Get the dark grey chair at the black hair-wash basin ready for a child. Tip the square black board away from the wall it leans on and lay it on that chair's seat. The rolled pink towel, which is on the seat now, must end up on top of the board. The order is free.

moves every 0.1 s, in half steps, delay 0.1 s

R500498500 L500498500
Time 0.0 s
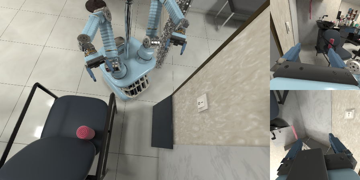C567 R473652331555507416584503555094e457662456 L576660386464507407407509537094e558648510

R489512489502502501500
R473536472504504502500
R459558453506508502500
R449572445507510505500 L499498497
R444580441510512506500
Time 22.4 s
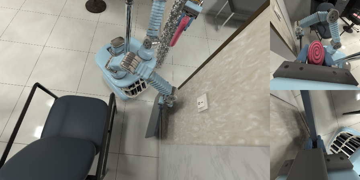C567 R573733315497599487406501534018e506645351 L580634408455557432416499555045e560641499

R502384553502522501500
R503380557502524501500
R503380555501524498500
R503382555501524498500
R502384555501526498500
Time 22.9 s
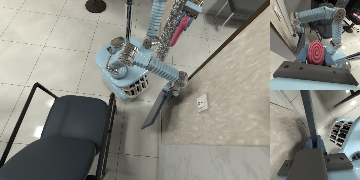C567 R573707329491599490416498554018e503639360 L580634408455557432416499555045e560641499

R500390554503526499500
R498394553502524501500
R496400552500522500500
R494404552501522498500
R491410548501522498500
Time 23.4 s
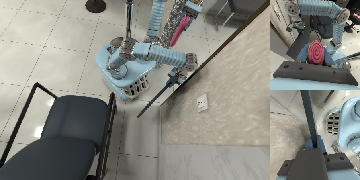C567 R573684342487599493432496573018e504637366 L580634408455557432416499555045e560641499

R487414549501520498500
R480420548501518498500
R476426549503518499500
R467432549503518499500
R458438550503518499500
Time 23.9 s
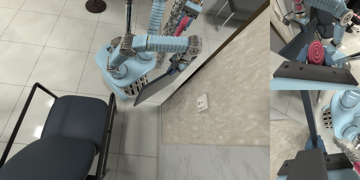C567 R568667354486599497447495585018e502635371 L580634408455557432416499555045e560641499

R442450548500518500500
R429464542502518501500
R416482526502518501500
R412496510502516501500
R418506495500516500500
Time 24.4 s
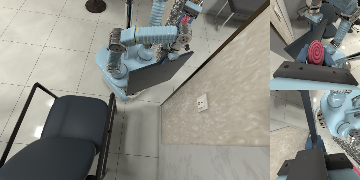C567 R551663363487599500463495593018e484631373 L580634408455557432416499555045e560641499

R425508487499516502500
R438508483502516501500
R443508481502514501500
R450506480501512498500
R454502481500510500500
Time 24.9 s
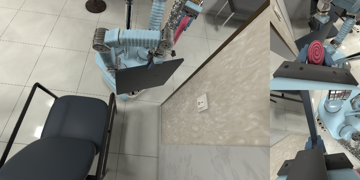C567 R535669359487599501476496597018e467632371 L580634408455557432416499555045e560641499

R456500482502512501500
R455502484502512501500
R454502481502512501500
R456500482500510500500
R455498484500512500500
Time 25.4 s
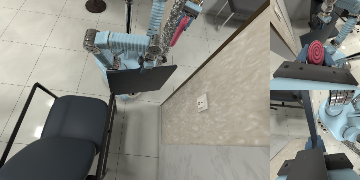C567 R524673354487599502485496599018e458634371 L580634408455557432416499555045e560641499

R456500486500510500500
R454500486503510499500
R454498486503510499500
R453496488503512499500
R453494488500510500500e462512513
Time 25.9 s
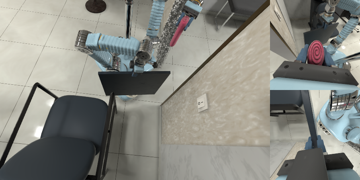C567 R512677350487599503496496600018e445638372 L580634408455557432416499555045e560641499

R451494489500510500500e462514515
R448494490500510500500e461516517
R447492493502510501500e462516519
R446490495502508501500e463512528
R443488496502508501500e465510538
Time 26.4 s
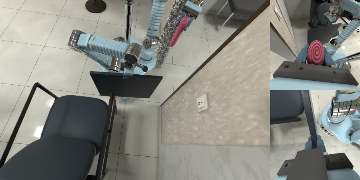C567 R498680347487599504504497600018e436642377 L580634408455557432416499555045e560641499

R440488499501510498500e468510547
R439484501501510498500e471510555
R438482505500510500500e478508560
R437480507500508500500e483508564
R434480508500508500500e488508566
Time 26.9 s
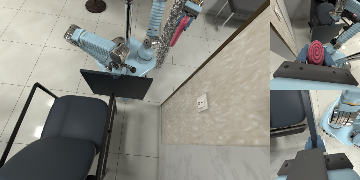C567 R482680347488599504511497599018e429644391 L579634408455557432416499555045e560641499

R434478508502506501500e495506567
R435476510502506501500e501506567
R435474512500506500500e507504568
R436472513500506500500e506506561
R436470513501506498500e508504555
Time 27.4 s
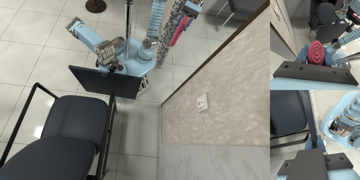C567 R465678350488599505515497599018e428646408 L579634408455557432416499555045e560641499

R436470513503506499500e518502552
R436468513e527498552
R437466511e535494547
R437464511500504500500e539490542
R440464510e540488534
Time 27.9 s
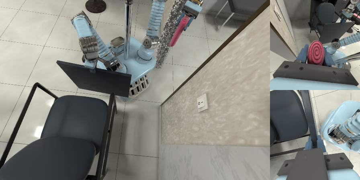C567 R449673353488599506516496599018e435646420 L579634408455557432416499555045e560641499

R440462510503504499500e544484524
R441460508e544482514
R446462506e541482506
R453466505502502501500e534484501
R471474501e522488498
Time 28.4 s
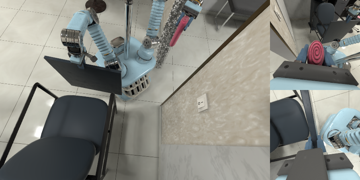C567 R435668355488599507517495598018e444643424 L579634408455557432416499555045e560641499

hold
hold
hold
hold
hold
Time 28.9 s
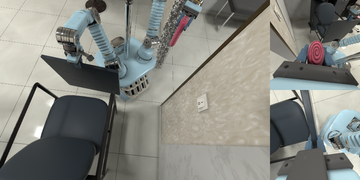C567 R433667355489599507518495598018e445642424 L579634408455557432416499555045e560641499

hold
hold
R504484500503500499500
hold
hold
